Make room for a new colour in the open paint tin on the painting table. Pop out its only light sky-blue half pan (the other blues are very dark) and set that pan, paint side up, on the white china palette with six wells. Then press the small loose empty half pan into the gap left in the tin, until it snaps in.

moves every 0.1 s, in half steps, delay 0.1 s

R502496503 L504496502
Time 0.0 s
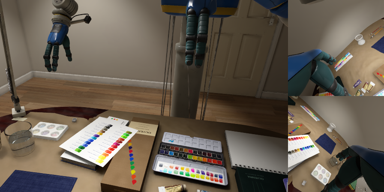C527 R426565440500600500480500402096t515488623i521606624m504606625e426455519 L526531360500600500521500598096t515512623i521394624m504394625e608510407

Rm500498500
Ri498500500m500481499
Ri496500500m500456485 L501498502
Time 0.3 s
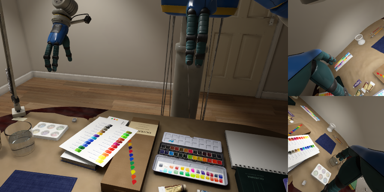C527 R426565440500600500480500402096t515488623i521606624m504601625e426455519 L526530360500600500521500598096t515512623i521394624m504394625e608510407

Ri495500500m501444462
Rm502457456
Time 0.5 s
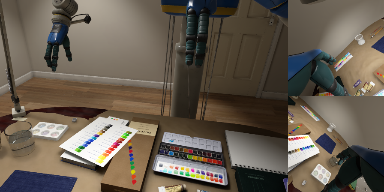C527 R426565440500600500480500402081t515488623i518606624m504563611e426455519 L526531360500600500521500598096t515512623i521394624m504394625e608510407

Ri498500500m502481467
Rm501495486
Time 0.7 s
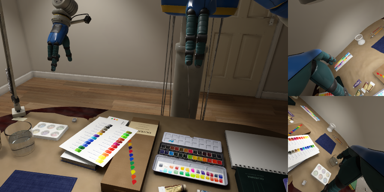C527 R426565440500600500480500402071t515488623i516604624m506544582e426455519 L526531360500600500521500598096t515512623i521394624m504394625e608510407

Rm501499493
Rm500500495
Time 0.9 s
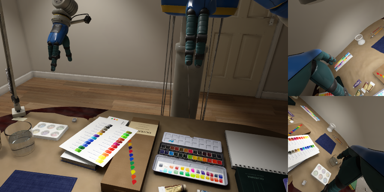C527 R426565440500600500480500402071t515488623i516605624m506543578e426455519 L526531360500600500521500598096t515512623i521394624m504394625e608510407

Lt507496501i500497499m500499500
Lt537474501i501491496m500491499
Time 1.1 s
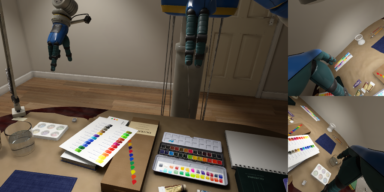C527 R426565440500600500480500402072t515488623i516605624m506544574e426455519 L526531360500600500521500598096t516511623i521394624m504394625e608510407

Lt558443487i503475486m500478495
Lt551417467i505469479m500461482
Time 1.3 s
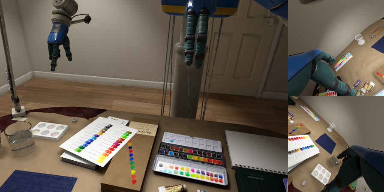C527 R426565440500600500480500402072t515488623i516605624m506544574e426455519 L526531360500600500521500598090t550490624i522386621m504384624e608510407

Lt512410453i505470475m500464479
Lt487436463m500480487
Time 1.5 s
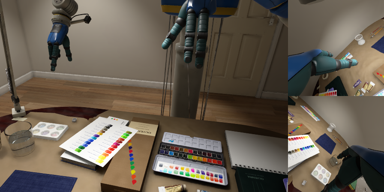C527 R426565440500600500480500402072t515488623i516605624m506544574e426455519 L526531360500600500521500598057t581432595i526364605m504357611e608510407

Lt479466481i501496496m500493493
Lt486489495i499502502m500501500
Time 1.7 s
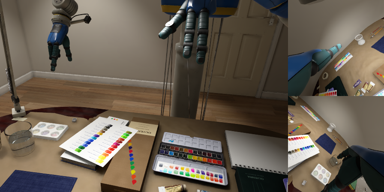C527 R426565440500600500480500402072t515488623i516605624m506544574e426455519 L526531360500600500521500598032t564402577i527359600m504351606e608510407

Lt494505505i493525519m500525515
Lt492521512i490559528m500572516
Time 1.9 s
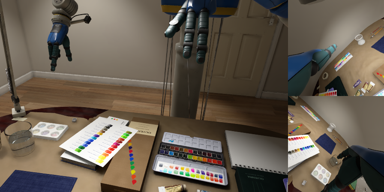C527 R426565440500600500480500402072t515488623i516605624m506544574e426455519 L526531360500600500521500598024t558400578i525365606m504356610e608510407

Lt483535511i492580520m501598482
Lt471544501i497566507m502578455
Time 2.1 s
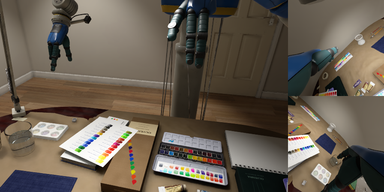C527 R426565440500600500480500402072t515488623i516605624m506544574e426455519 L526531360500600500521500598000t551417588i516411628m504420621e608510407

Lt473536493i501536498m502536454
Lt481523494i501513497
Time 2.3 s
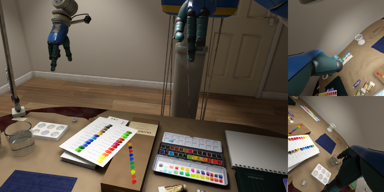C527 R426565440500600500480500402072t515488623i516605624m506544574e426455519 L526531360500600500521500598000t533443585i517444627m506455582e608510407

Lt490511496i500502499m501501493
Rt500501500i499499500 Lt494504498i500504499
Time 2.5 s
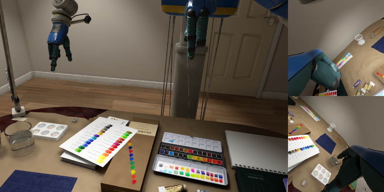C527 R426565440500600500480500402072t515488623i516605624m506544574e426455519 L526531360500600500521500598000t525453582i517448626m506456575e608510407

R517502496t500512501i499489501 L506510505498506501500t497502498i500503499
R539514485500502500500t500512501 L511530512498514504500i500502499
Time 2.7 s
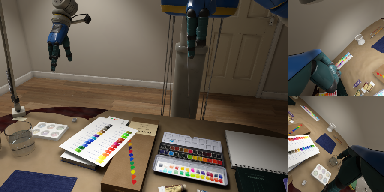C527 R426566440500600500480500402067t515491624i515602625m506544574e426456519 L526531360500600500522500598000t522455581i517450625m507456575e608510407

R565526472500504500500t500515501i500485501 L516556520496524505500t499501499i500502499
R587536464500506500500t500513500i500487500 L519574528496534505500i500501500
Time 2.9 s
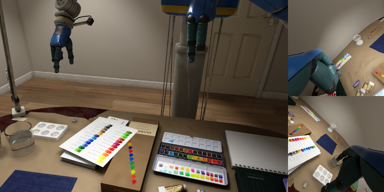C527 R432568437500600500478500402053t515500624i515593625m506544574e425463521 L527536361498600499529502596000t522455580i517452624m507456575e613514410

R598542459498506501500t500513500i500487500 L523584530495538506500i500502500
R605544454498506501500t500513500i500488500 L523588530495540506500i500501500
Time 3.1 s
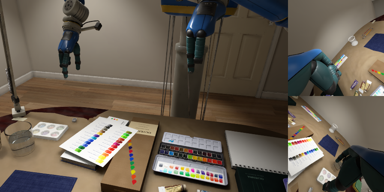C527 R441573433500600500476500403040t515508624i515584625m506544574e425476521 L529545364497600497541504591000t521456580i517452625m507456575e619518413

R602542454500504500500t500512500i500488500 L522588531493538507500
R601544452500504500500t500510500i500488500 L522590531493540507500i500499500
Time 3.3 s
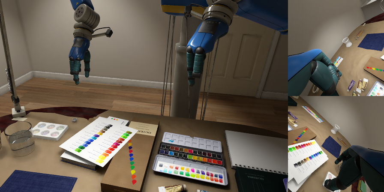C527 R451577428500600500475500403030t515516624i515577625m506544574e427490519 L531554367494600496553507585000t521456580i517453624m507456575e626522417

R599544453500506500500t500509500i500488500e538620457 L521588530496538508500e555516530
R600544455500506500500t500509500i500488500 L522588528496538508500
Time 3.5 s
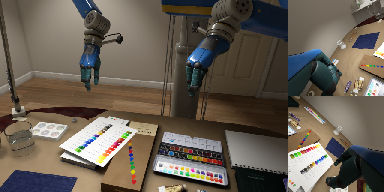C527 R461582423500600500473500404021t515521624i515570625m506544574e431503515 L533563370491599495564510576000t521456580i518454624m507456575e631524421

R599544453500506500500t500509500i501489500 L522588528496538508500
R599544453498506501500t500510500i500494500 L522588528495540506500i500498501
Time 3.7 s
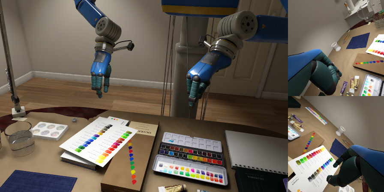C527 R471587418500600501471501404012t515526625i515563626m506544574e436514510 L535572373488599495573512567000t521456580i518454624m507456575e636524423

R597542454498506501500t500501500 L521586530495540506500
R600542455t501508498i502490497m500500499e571580441 L521588530495540506500
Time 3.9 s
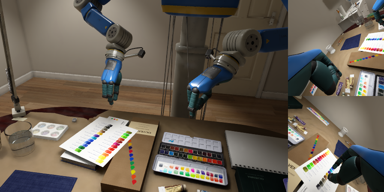C527 R480592413500600500469500405006t515531625i515561626m506544574e443524505 L536581375486599495581515556000t521456580i518453624m507456575e639524424

R600542455500504500500t500504500i500499500m500500501e574570439 L519588531496540508500
R599544453500506500500t500509498i501493498m500500499e580562440 L519586531496540508500
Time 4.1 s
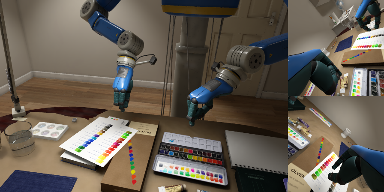C527 R490596409500600500468500405001t516534624i517555624m506544574e450531499 L538590378482598495588518544000t521456580i518453624m507456575e640522423

R583536462t501514495i502488495m500500497e571548451 L517570525496532508500
R556524476500504500500t500502500i500498500m500499500e548528467 L515546514496520505500
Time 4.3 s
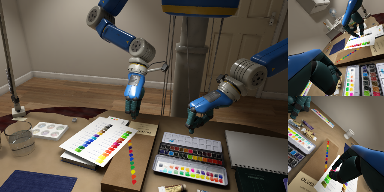C527 R499600404500600500466500406000t516539623i517552623m506544573e458536493 L540599381479598496592521533000t521456580i518452624m507456575e639518419

R534514486t500495502i499507502m500500502 L508528511498514504500e478462462
R525510490m500500502 L505520511498512501500e481480477
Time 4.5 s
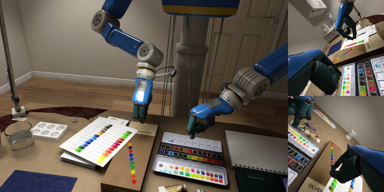C527 R503602402500600501465500406000t516538623i517554624m506543573e461538491 L541602382478597496593522528000t521456580i518452624m507456575e637514415

R525510490 L501520509497510499500e492518510
R526510489497502499500 L502520510498510501500
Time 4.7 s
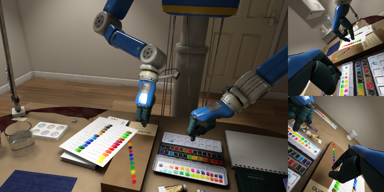C527 R505603401500600500465500406001t516535624i516558625m506544574e463539489 L541604382478597496594523525000t521456580i518452624m507456575e636514415

R529510489 L506522513499510503500
R543518482500502500500 L509528513498514504500
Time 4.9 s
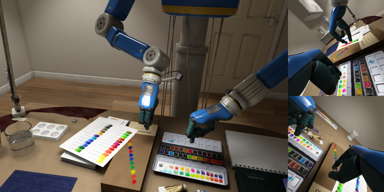C527 R508605399500600500464500407001t516534624i516559625m506544574e466540488 L542607383477597497595523521000t521456580i518452624m507456575e637520420

R567534470500504500500 L510542518497520502500
R580542461500506500500 L511546516497522502500
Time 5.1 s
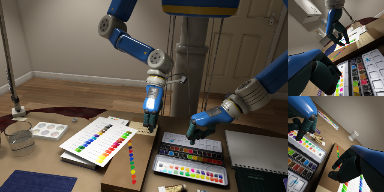C527 R514608397500600500463500407002t516534624i516559625m506544574e472542485 L542611384476597497596524515000t521456580i518452624m507456575e635526425

R575542465 L509538513497518502500
R558532472500502500500e558504457 L506522508497510502500
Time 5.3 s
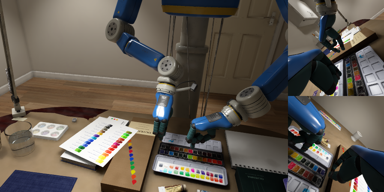C527 R522612393500600500461500408002t516534624i516559625m506544574e480544480 L543615386475597498596526509000t521456580i518452624m507456575e633530429

R542522483500502500500 L502510506498504501500
R523510491
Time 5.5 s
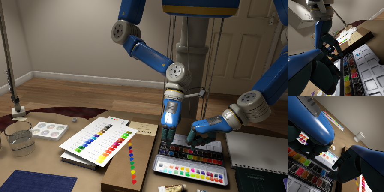C527 R527615390500600500461500408002t516534624i516559625m506544574e485544476 L544617386474597498596526507000t521456580i518452624m507456575e632531430

R510504498 L499496503
hold
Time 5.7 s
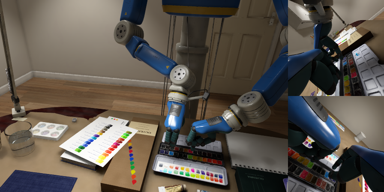C527 R528616390500600500461500408002t516534624i516559625m506544574e486544475 L544617386474596498596526507000t521456580i518452624m507456575e632531430

hold
hold
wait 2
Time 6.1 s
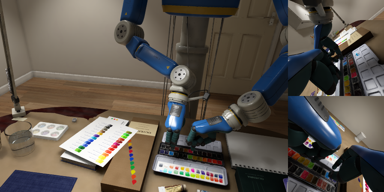C527 R528616390500600500461500408002t516534624i516559625m506544574e486544475 L544617386474597498596526507000t521456580i518452624m507456575e632531430

R498496504 L498494504
hold
R498496504
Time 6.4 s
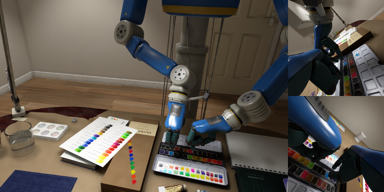C527 R528616390500600500461500408002t516534624i516559625m506544574e486544476 L544616386474597498596526507000t521456580i518452624m507456575e632531430

hold
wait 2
R498510501 L498512504
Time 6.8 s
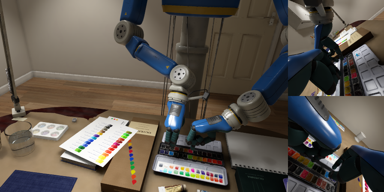C527 R528616390500600500461500408002t516534624i516559625m506544574e486544476 L544616386474597498596526507000t521456580i518452624m507456575e632531430

R497522502 L498528504
R497528502 L496532505
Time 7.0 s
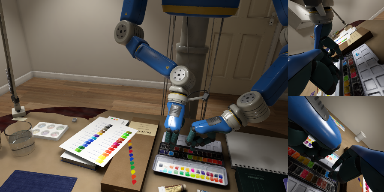C527 R527618390500600500461500408002t516534624i516559625m506544574e487544476 L543619386474597498596526507000t521456580i518452624m507456575e630533431

R497524502 L495526503
R498518501 L497518502
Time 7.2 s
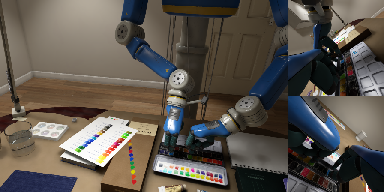C527 R527621390500600500461500408002t516534624i516559625m506544574e487544476 L543622387474596498596526507000t521456580i518452624m507456575e627534432

R498514501 L499512503
R500508500 L499506503
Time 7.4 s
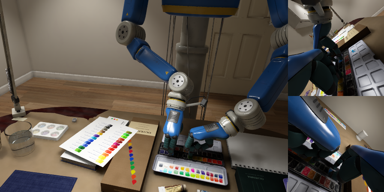C527 R527623390500600500461500408002t516534624i516559625m506544574e488544475 L543623387474596498596526507000t521456580i518453624m507456575e625535433

R501506502 Li499499500
L501504502
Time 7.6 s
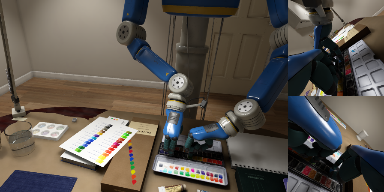C527 R527623390500600500461500408001t515534624i516558625m506544574e489544475 L543623387474596498596526507000t521456580i518453624m507456575e625535433

R498500501t499500500 L501504502
Li499498501
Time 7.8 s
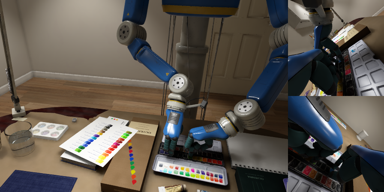C527 R527624390500600500461500408001t515535624i516558625m506544574e489544475 L543624387474596498596527507000t521456580i518454624m507456575e625535433

Ri499501501
R498500501 Li499497501
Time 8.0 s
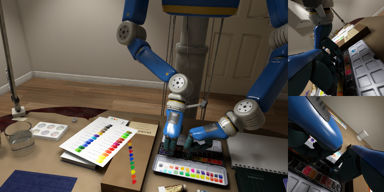C527 R527624390500600500461500408001t515535624i516558625m506544574e489544475 L543623387473596498596527507000t521456580i517453624m507456575e625535433

Rt500505500i500497500 Li499497501
Ri501495500
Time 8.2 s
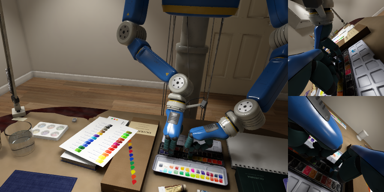C527 R527624390500600500461500408001t515535624i516558626m506544574e489544475 L543623387473596498596527507000t521456580i517453624m507456575e625535433

Rt500505500i501494500
R498502501t500506500i501494500
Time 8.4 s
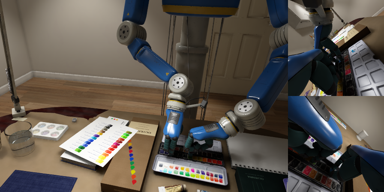C527 R527623390500600500461500408000t515537625i516557626m506544574e489544475 L543623387474596498596527507000t521456580i517452624m507456575e625535433

Rt500503499
Rt501513496i502486495m500500499
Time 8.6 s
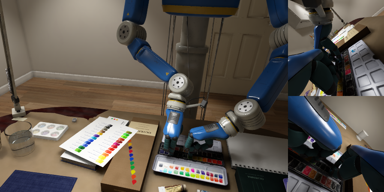C527 R527623390500600500461500408000t515539625i516554626m506544574e489544475 L543623387474596498596527507000t521456580i517452624m507456575e625535433

R498504501500500500500t502523491i504477490m500500497
Rt503529487i505471486 Li499497501
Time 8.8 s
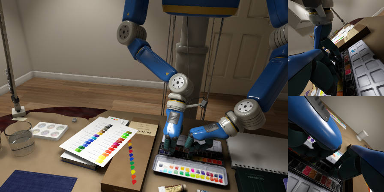C527 R527623390500600500461500408000t515539625i516553626m506544573e489544475 L543623387474596498596527507000t521456580i517452624m507456575e625535433

Rm500500497
Rm500500497
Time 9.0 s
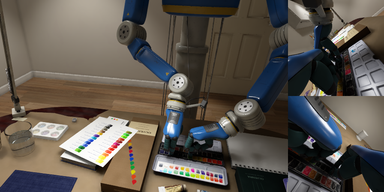C527 R527623390500600500461500408000t515540625i517553626m506544571e489544475 L543623387474596498596527507000t521456580i517452624m507456575e625535433

Rm500500497
Rm500500497
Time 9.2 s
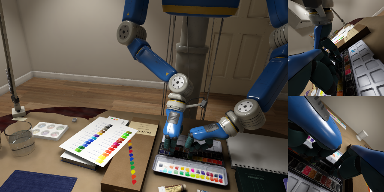C527 R527623390500600500461500408000t515540625i517553626m506544569e489544475 L543623387474596498596527507000t521456580i517452624m507456575e625535433

hold
Ri505472486m500500497
hold
